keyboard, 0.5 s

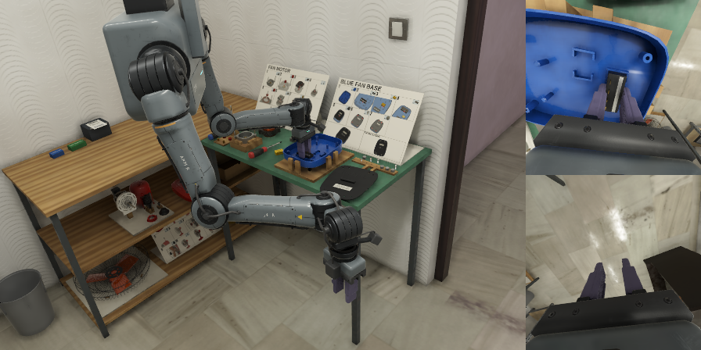R 113 810 773, 0 100 0, 58 0 -82, 32. L 82 865 1618, 0 100 0, -72 0 -70, 27. Base. Camera 933, -6 51 86, 99 11 0

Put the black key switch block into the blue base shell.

L> d1 f3 s1 x27
